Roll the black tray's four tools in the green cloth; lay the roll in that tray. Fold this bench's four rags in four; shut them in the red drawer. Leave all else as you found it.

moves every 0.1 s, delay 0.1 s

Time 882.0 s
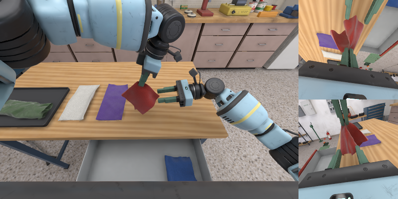C548 R509589333402518500500500600044e610590272 L493574335464593499500499400003e446514297 E500549

hold
hold
hold
hold
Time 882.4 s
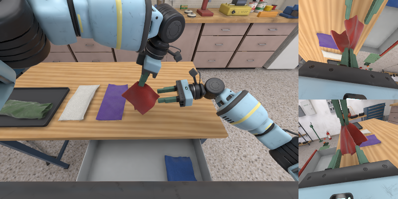C548 R509589333402518500500500600044e610590272 L493574335464593499500499400003e446514297 E500549

hold
R500500499 L500500499
R503500495 L499500495500500498500
R506500489500500500497e511498492 L498499491500500496500
R508499483500500501500e515498487 L496498487500500494500e480491498
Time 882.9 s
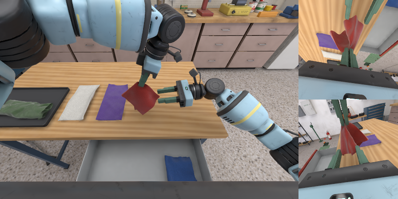C548 R510589331402518500500500600044e612590270 L493574334466594499500499400003e443513297 E500549

R510500479500500501496 L495498484500500493500
R511500476500500502500 L495498481500500492500
R511500474 L495498478500500491500
R510500472500500502500 L494498477500500491500
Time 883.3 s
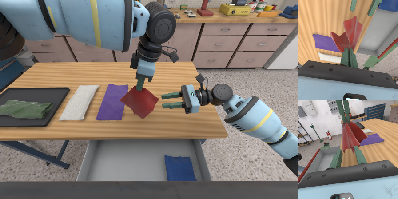C548 R514589322401515500500500600038e619590262 L491574327476597500499500400003e432510296 E500549

R509500472500500502496 L494498477500500491500
R506501473500500502500e515498479 L494499478500500492500e474495493
R503501475501500502500e513498481 L495498479500500492500
R501503474500500503500e510500481 L495498478500500492500
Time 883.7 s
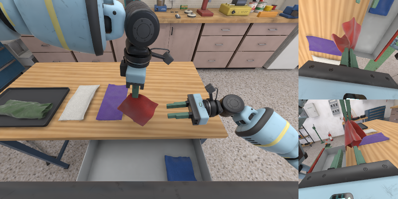C548 R517589310401513501501500600034e625590252 L488573317489599501499501400003e420508293 E500549

R500505473500500503500 L495499477500500492500
R500508472500499503500 L494498475501500493500
R500510471500499504497 L494498474501500493500
R500512471500500504500 L494498474501500492500
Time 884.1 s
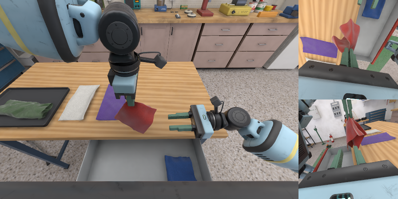C548 R518591298400508501501500600034e628591243 L486572307500600502499502400003e410508290 E500549

R499513472500500504500 L495499475501500492500
R499512475500500504500 L496499478501500493500e481499490
R500511478500499503500 L496499480501500494500
R500509483500499502500 L496499484501500496500
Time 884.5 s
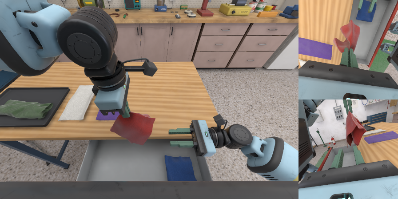C548 R518597286400502501501500600031e629594233 L484572296512599505500505400003e401508286 E500549

R500507487500500502500e502501490 L497499489500500497500
R500503494e502499495 L499499495
L500500498
R500500500
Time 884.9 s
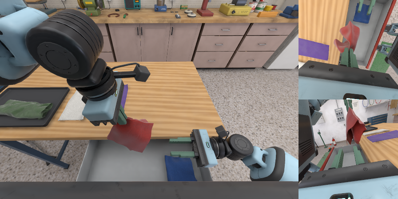C548 R518599283400500501501500600031e630594230 L483571293515599505500505400003e398508284 E500549

L500501500500500500500
hold
hold
hold
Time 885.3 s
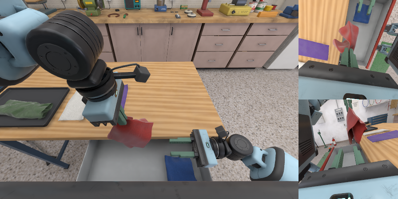C548 R518599283400500501501500600031e630594230 L483571293515599505500505400003e398508284 E500549

hold
hold
hold
hold
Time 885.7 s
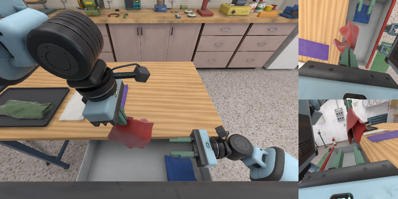C548 R518599283400500501501500600031e630594230 L483571293515599505500505400003e398508284 E500549

hold
hold
hold
hold
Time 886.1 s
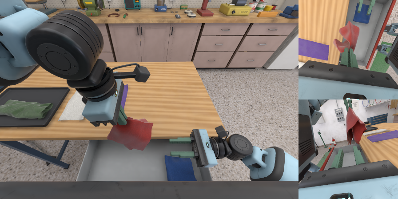C548 R518599283400500501501500600031e630594230 L483571293515599505500505400003e398508284 E500549

hold
hold
hold
hold
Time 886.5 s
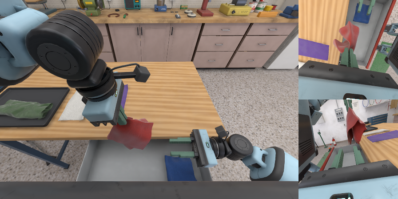C548 R518599283400500501501500600031e630594230 L483571293515599505500505400003e398508284 E500549

R496501500500500501497
R492502500500500502500
R488503499500499503500
R485504499500499503500
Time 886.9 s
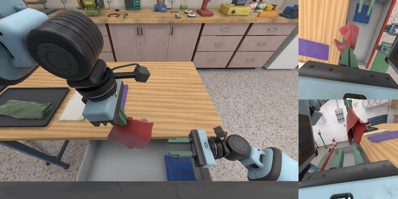C548 R515599283400498501501500600028e627597231 L483571293515599505500505400003e398508284 E500549

R483504499500500503500
R481504500500500504500
R481503500500500503497
R482501499500500503500
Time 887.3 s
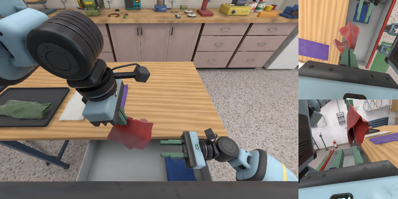C548 R508601282400493500500500600028e620604232 L483571293515599505500505400003e398508284 E500549

R483501500e489508506
R483501500500500501500e490507508
R482499500500500501500e489507509
R481499499500500502500e488508508
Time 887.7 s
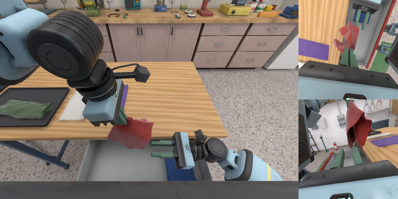C548 R500601282400490500500500600025e615608235 L483572293515599505500505400003e398508284 E500549

R482499500e488507508
R483499500
R487499500
R491500500
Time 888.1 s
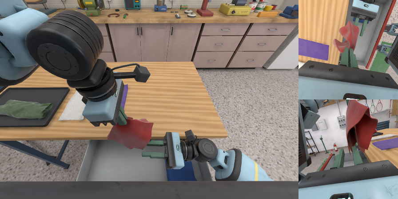C548 R493601282401488500500500600025e611610238 L483571293515599505500505400003e398508284 E500549

R495500500500500501500
hold
R500500500500500500500
hold
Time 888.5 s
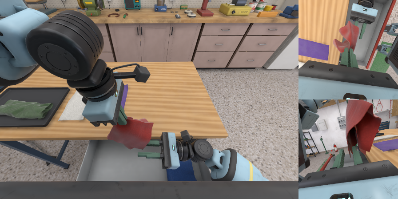C548 R491601282401488500500500600025e609611238 L483572293515599505500505400003e398508284 E500549

R500500500500500500475
hold
hold
hold
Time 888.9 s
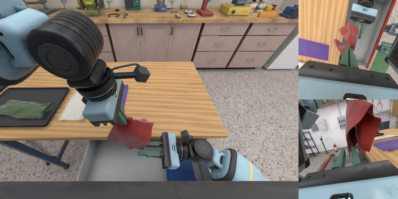C548 R491601282401488500500500600004e609611238 L483572293515599505500505400003e398508284 E500549

hold
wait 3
R500499500500500499500
R502497500500500497500 L500501500
R504495501500500494500 L500503501
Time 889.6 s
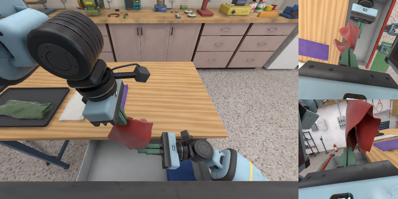C548 R491600282401489500500500600002e611610240 L483572293515599505500505400003e398508284 E500549

R506493503500500491500 L499504501500500499500
R508491503500500489500 L498505500499500498500
R509488503500500488500e524461533 L498506500499500498500
R509487504500501487500 L498507500499500498500
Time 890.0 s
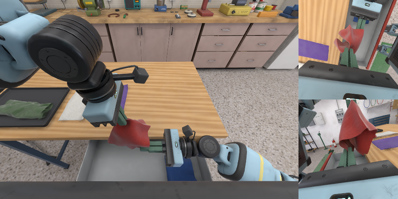C548 R494597283400503500500500600002e619598251 L482573293517598504500504400003e396510284 E500549

R510486504500501486500 L498508500499500498500
R510486503500500486500 L498508500499500498504
R509486503500500486500 L498508499499500498500
R509487503499500487500 L498508499499501497507
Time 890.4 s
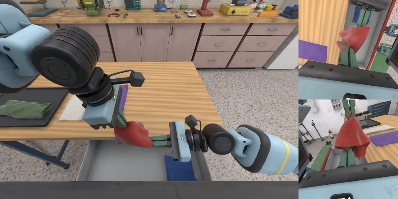C548 R498591284403523500500499600002e625581261 L481577293520598503500503400004e394514284 E500549

R509485503499501486500 L498508499499501496500
R509484503500501486500 L497509499499500496508
R509484503500500486500 L497509499499500496500
R509485502499500486500 L497508499499500495505
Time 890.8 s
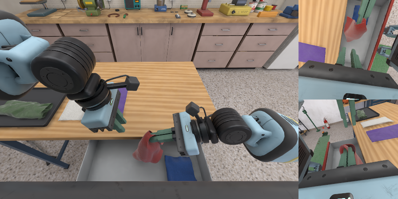C548 R502585285409542501501499600002e626572268 L480581292525597501500501400019e390518283 E500549

R508485501499500485500 L495508499499500495500
R508485500500500485500 L494508499499500495505e486507492
R508485500500500485500 L492508499500500495500
R507486500500500486500 L492507498500500494500
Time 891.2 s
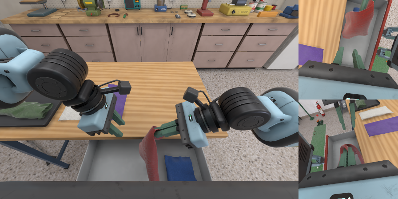C548 R506579286423564501500499600002e623563276 L478585293533594500499500400029e384523280 E500549

R505489500499500487500 L492508498500500493500
R504489500500500488500 L492508498500500492500
R503491500502501489500 L493510497500500490500
R502492500504502490500 L494511496500500487500
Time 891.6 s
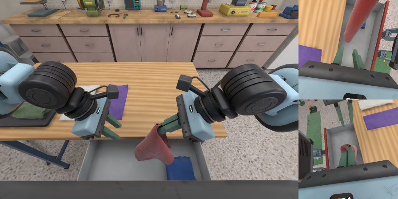C548 R508575286435576501500499600002e618554283 L475588292543590500499500400029e376530274 E500549

R501493499505502491500 L495512496500500485500
R501494500505502491500 L496513496500500484500
R501495500504502491500 L499513495500500485500
R501495500504502492500e489480510 L502514495500499486500
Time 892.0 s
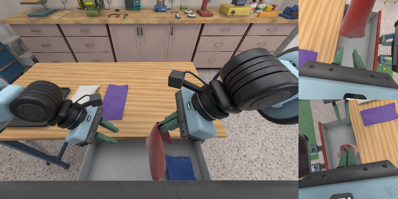C548 R509573286446584508503492600002e612547288 L473594290561579500499500400029e367540263 E500549

R501495500503501493500e489482509 L504517494500500486500
R501495499502501493500 L505519494500500486500e493518488
R500495500502501493500 L505518495500500487500
R499496500502501494500 L506517495500500488500
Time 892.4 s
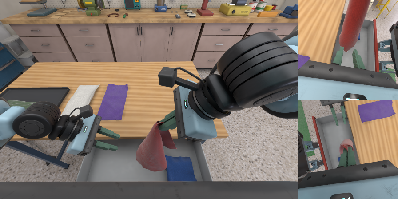C548 R509569285456589513504487599002e607539291 L474600287576565500499501400029e363547258 E500549

R499498500501500496500 L505515495499500490500
R500498500501500497500 L504511497500499493500
R500499500 L502505499500500496500
L501502499500500499500
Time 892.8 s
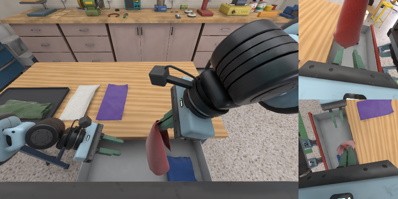C548 R509569285462591515503485599002e604536293 L476606285584554500499500400029e363552256 E500549

hold
hold
hold
hold
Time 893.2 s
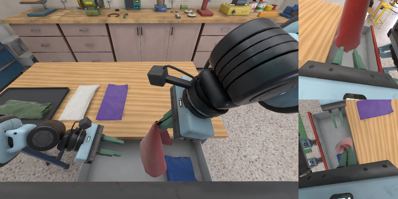C548 R509569285461591515503485599002e604536293 L476606285584554500500500400029e363552256 E500549

hold
hold
hold
hold
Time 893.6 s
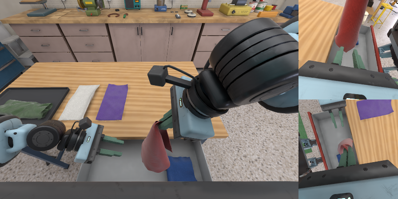C548 R509569285461591515503485599002e604536292 L476606285584554500500500400029e363552256 E500549

hold
hold
hold
hold
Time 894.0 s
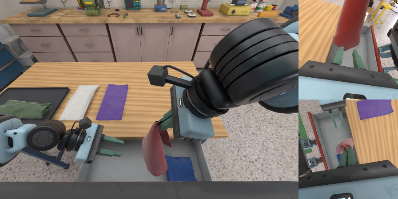C548 R509569285461591515503485599002e604536292 L476606285584554500500500400029e363552256 E500549

hold
hold
hold
hold
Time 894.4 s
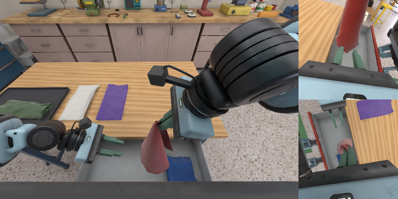C548 R509569285461591515503485599002e604536292 L476606285584554500500500400029e363552256 E500549

hold
hold
hold
hold
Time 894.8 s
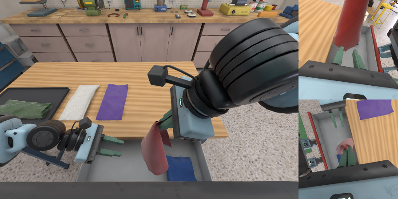C548 R509569285461591515503485599002e604536292 L476606285584554500500500400029e363552256 E500549

hold
hold
hold
hold
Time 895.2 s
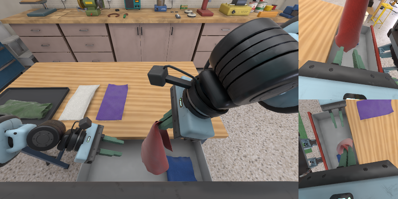C548 R509569285461591515503485599002e604536292 L476606285584554500500500400029e363552256 E500549

hold
hold
hold
hold
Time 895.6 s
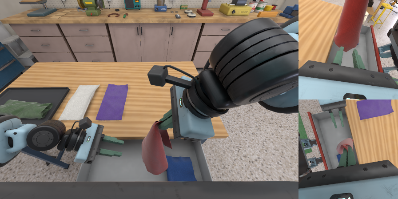C548 R509569285461591515503485599002e604536292 L476606285584554500500500400029e363552256 E500549

hold
hold
hold
hold
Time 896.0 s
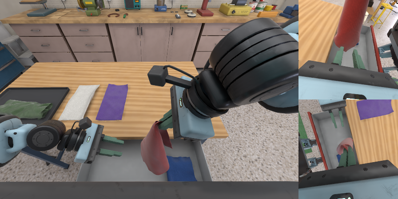C548 R509569285461591515503485599002e604536292 L476606285584554500500500400029e363552256 E500549

hold
hold
hold
hold
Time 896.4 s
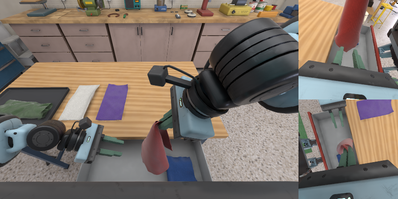C548 R509569285461591515503485599002e604536292 L476606285584554500500500400029e363552256 E500549

hold
hold
hold
hold
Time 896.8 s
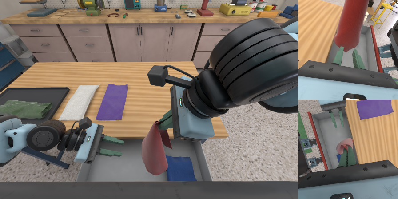C548 R509569285461591515503485599002e604536292 L476606285584554500500500400029e363552256 E500549

hold
hold
hold
hold
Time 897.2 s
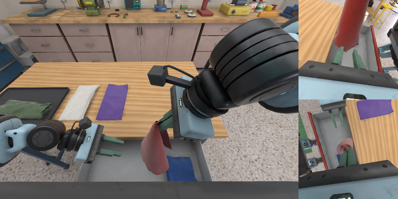C548 R509569285461591515503485599002e604536292 L476606285584554500500500400029e363552256 E500549

hold
hold
hold
hold
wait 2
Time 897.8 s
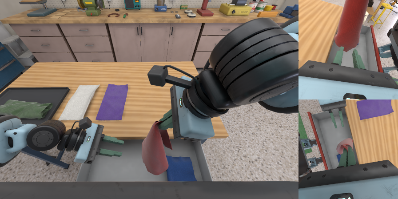C548 R509569285461591515503485599002e604536292 L476606285584554500500500400029e363552256 E500549

hold
hold
hold
hold
hold
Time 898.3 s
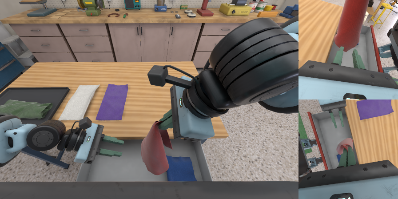C548 R509569285461591515503485599002e604536292 L476606285584554500500500400029e363552256 E500549

hold
hold
hold
R501496501502498499500 L500499500
R501492502503496499500 L499497501500500499500
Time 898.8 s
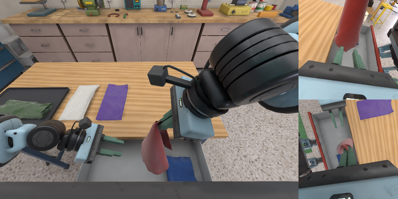C548 R509569285462591515503485599002e604536292 L476606285584554500500500400029e363552256 E500549

R501489503505495498500 L499496502
R502487504507493497500 L499496502500500499500
R503484506508492496500 L499495502500500499500
R503482507508491496500 L498494502500500499500
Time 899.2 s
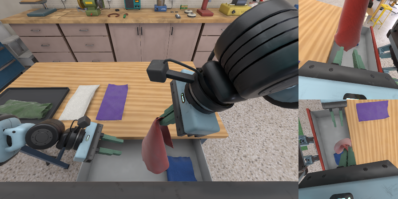C548 R510564286463591519493477597002e603532292 L476604286585553500500500400029e363552255 E500549

R503482507509490495500 L498494503500500499500
R503482507509489494500 L499494503500500498500
R503482508509489494500 L499493504
R503482509509490494500 L499493504500500499500
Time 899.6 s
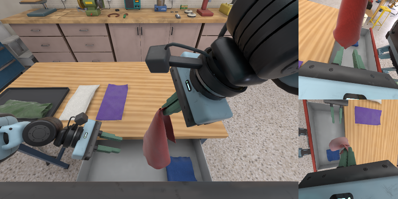C548 R511555290467591527475464590002e602526292 L475601287586551500500500400029e362552254 E500549

R504484508509490493500 L499493504500500499500
R504485508509490493500 L499494504500500498500
R504487509509491493500 L500494504
R504488510508491493500 L500494504
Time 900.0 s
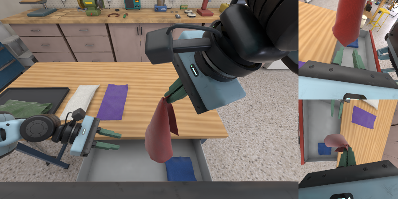C548 R513548294472590534458456580002e601522291 L475599289587549500500500400029e362552253 E500549

R503489510508491493500 L500493505500500499500
R504489511508491492500 L500493506
R504489511508491491500 L500494506500500499500
R504489512508491491500 L500494507
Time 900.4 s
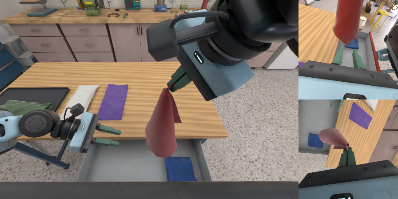C548 R514544298476588540445454569002e599518291 L475596291587549500500500400029e362551254 E500549

R504489512508492491500 L500494507500500499500
R505490513507492490500e497489497 L501493507
R504491513507491490500e499485494 L500494508500500499500
R504491514507492490500e500482492 L500494509500500498500
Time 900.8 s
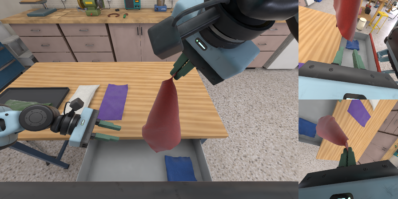C548 R516540304483586548430456556002e598514289 L475593294588547500500500400029e363551255 E500549

R504493514507492490500e501487494 L500494508
R503493514507492490500 L500494509500500499500
R503495514507493491500 L500494510500500499500
R503496515506493490500 L501494510500500498500
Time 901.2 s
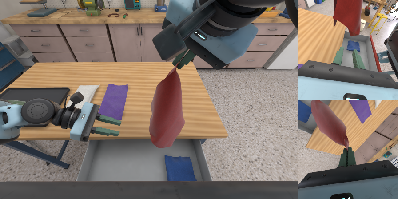C548 R518537311490582556417463541002e598510288 L475590299589545500499500400029e363552257 E500549

R503497517506492489500 L502494511500500498500
R503497519507492489500 L503494513500500498500e505500509
R503498520507492489500 L504494515500500497500e505499510
R503497521506492488500 L506494515500500497500
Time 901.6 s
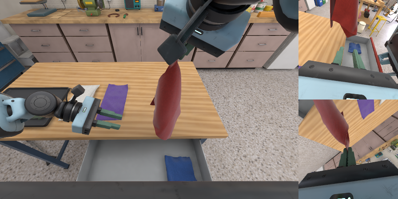C548 R519536318496578562408472529002e596509288 L476588303590543499499500400029e365552260 E500549

R503497520506493488500 L506494515500500497500
R503497519506493489500 L506494516500500497500
R502498518505494490500 L505495514500500497500
R502498516504495491500 L505495512
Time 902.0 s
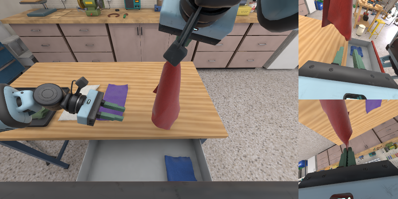C548 R520534326502573568402487516002e595508289 L479585310592538499499500400029e368553264 E500549

R501499513503496493500 L504496510500500498500
R501499509503497495500 L503497508
hold
hold
